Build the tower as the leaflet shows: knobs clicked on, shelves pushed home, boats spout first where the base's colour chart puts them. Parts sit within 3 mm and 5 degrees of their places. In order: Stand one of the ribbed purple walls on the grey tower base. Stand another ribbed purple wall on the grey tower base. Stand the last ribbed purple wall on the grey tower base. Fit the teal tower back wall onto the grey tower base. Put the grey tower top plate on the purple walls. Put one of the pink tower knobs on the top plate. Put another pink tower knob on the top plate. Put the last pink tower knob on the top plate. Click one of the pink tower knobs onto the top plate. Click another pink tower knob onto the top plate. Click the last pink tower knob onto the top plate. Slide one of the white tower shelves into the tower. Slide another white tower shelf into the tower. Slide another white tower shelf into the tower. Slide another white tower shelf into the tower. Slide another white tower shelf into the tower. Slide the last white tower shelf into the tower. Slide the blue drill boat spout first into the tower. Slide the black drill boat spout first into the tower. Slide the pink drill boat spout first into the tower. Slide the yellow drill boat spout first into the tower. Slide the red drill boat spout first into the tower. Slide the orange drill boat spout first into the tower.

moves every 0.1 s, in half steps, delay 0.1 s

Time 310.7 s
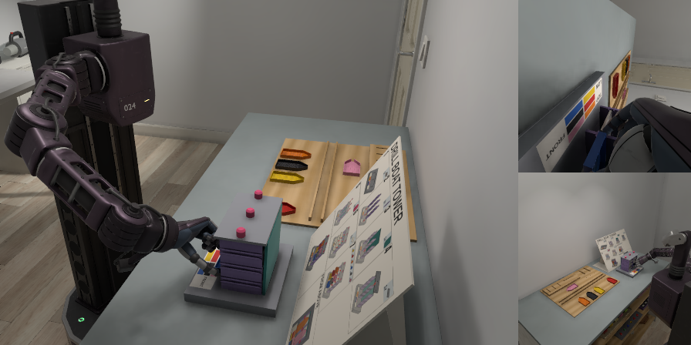C528 R482637417575564485520499598033t513507604i512570605m506536562r492534554l482533548e400582440

R480496506l500500501
R464492518r500500501
R463490541l501500501
R473492563t500498500i500503500
R494496587501500503500
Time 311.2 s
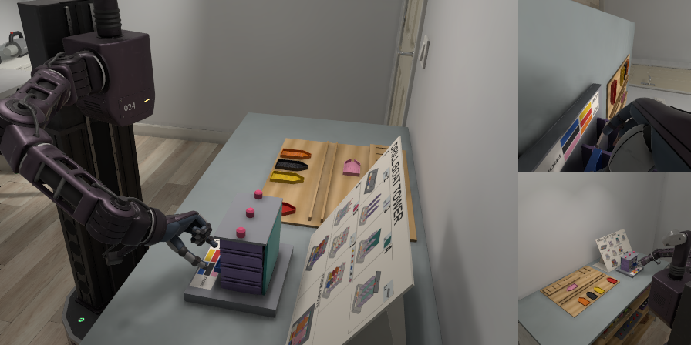C528 R476636422575564485520499598033t513507604i512570605m506536562r492534555l482533549e391580439

R512498603t500498500i500503500
R524498611
R529500609500502500500
R532498609
R533500607
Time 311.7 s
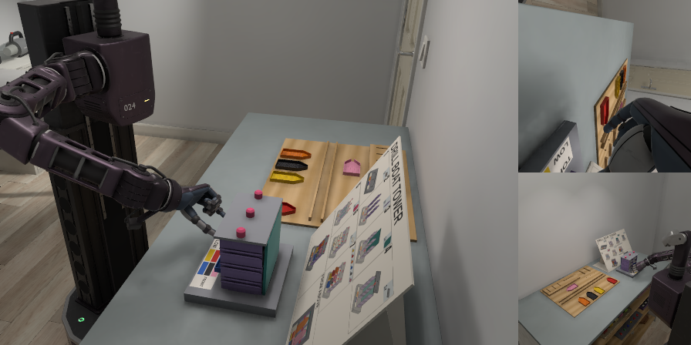C528 R480636449574565484522500598037t513506604i512574605m506536562r492534555l482533549e386576439

R533500593
R528500578
R521500565501500503500
R520498559
R525498571
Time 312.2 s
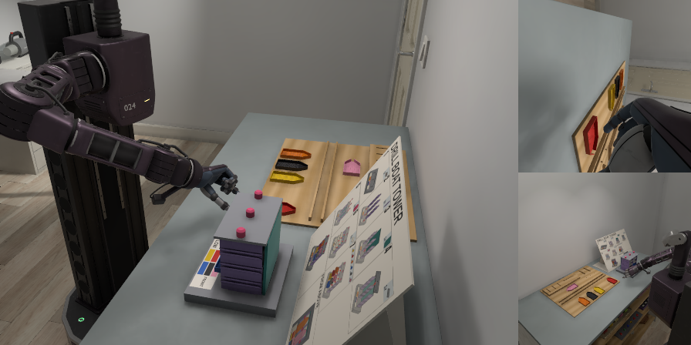C528 R487636470574566484522500598037t513505604i512574605m506536562r492534555l482533549e395573439

R530498589
R535496601
R535496603
R533496607
R533496607500500500500
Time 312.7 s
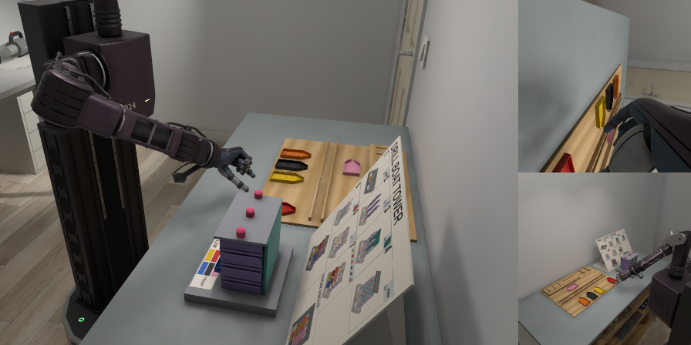C528 R496636493573566484522500598037t513505604i512574605m506536562r492534555l482533549e413568444

R531496606
R528498597
R520500578500500500500
R516500562
R517504560
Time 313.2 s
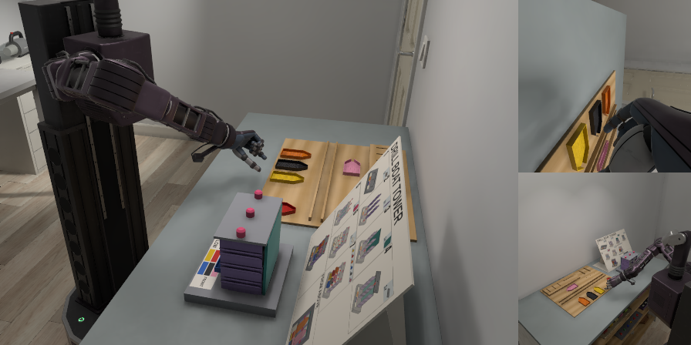C528 R502635517573566483522500597037t513505604i512574605m506536562r492534555l482533549e434566456

R523510570502502501500
R532516583e558526554
R536522587499500502500e556536558
R531520573
R523514551
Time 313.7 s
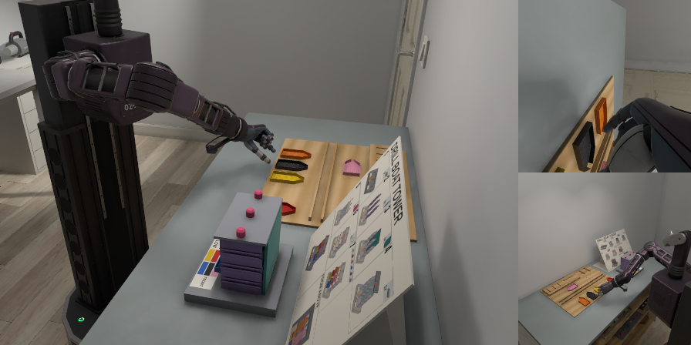C528 R510639536572567483523500597037t513505604i512574605m506536562r492534555l482533549e447571469

R511506528
hold
hold
hold
R505514499
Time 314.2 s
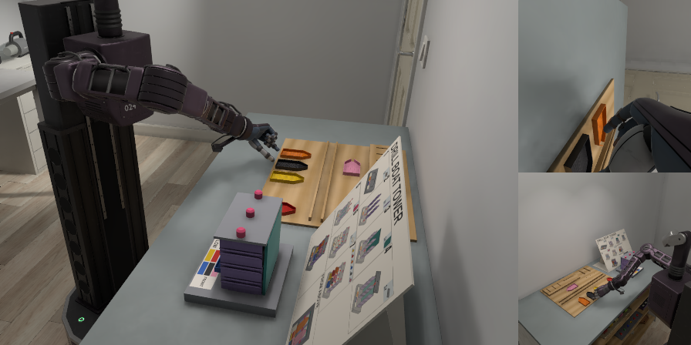C528 R512641541572567483523500597037t513505604i512574605m506536562r492534555l482533549e451574475

R511530497
R514534497
R511526497
R505514499
hold
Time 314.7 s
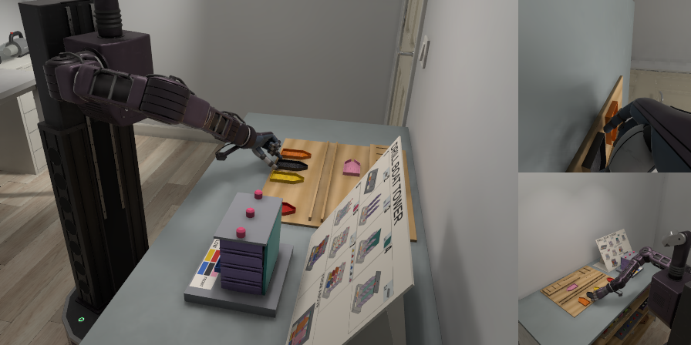C528 R515647540572567483523500597037t513505604i512574605m506536562r492534555l482533549e452580475

R499500502
Rt500505500i500495500
hold
Rt500505500i500495500
Rt500504500i500495500
Rt500504500
